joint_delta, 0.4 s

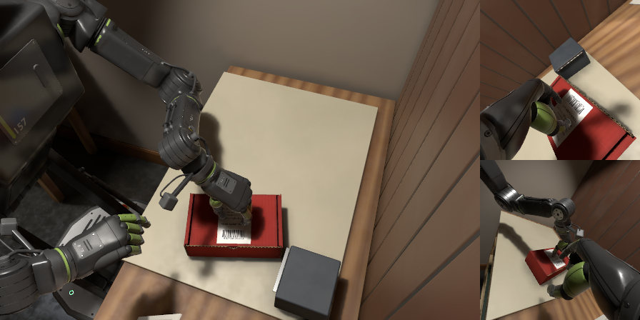R joints 125 73 -144 130 -46 11 135, 378 -147 202, 12 42 -90, 52 75 42, 40, tips 15 9 124, 15 84 126, 7 44 74, -10 40 66, -21 39 60. L joints 48 9 -55 96 14 -96 56, 525 5 104, 0 0 -100, -100 -2 0, 22, tips 15 -21 125, 15 -72 126, 7 -43 74, -10 -40 66, -22 -39 60. Torso joints 435. Base. Camera 710 -359 895, -23 53 -81, 93 36 -3

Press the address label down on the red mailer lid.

R502499498501499499501500t500500500i500500500m500500500r500500500l500500500 L516457491446488511503499t500500500i500500499m500500500r500500500l500500500 B500500500
